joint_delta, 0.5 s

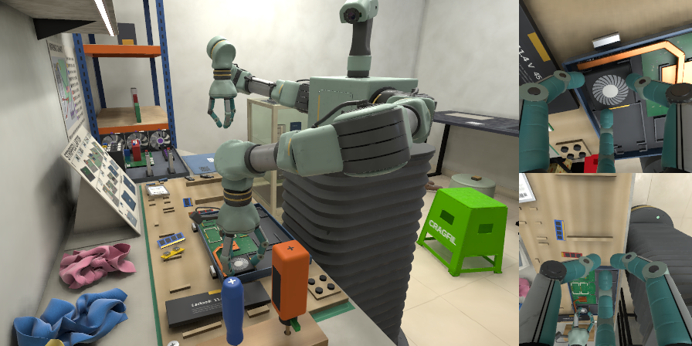R joints 106 62 -75 127 -118 138 47, 349 -289 275, 0 0 -100, -87 50 0, 14, tips 0 -15 147, 13 8 147, -13 7 146. L joints 95 38 -110 109 -119 86 -29, 469 180 45, 2 1 -100, 24 -97 -1, 56, tips 0 36 146, 33 -18 146, -31 -16 145. Torso joints 329. Base. Camera 657 737 467, -37 -87 -33, -92 40 0

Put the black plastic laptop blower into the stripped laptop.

R500500500499500500500501t500500500i500499500m500500501 L493499498496496495501485t500492498i485508495m512506496 B500500500
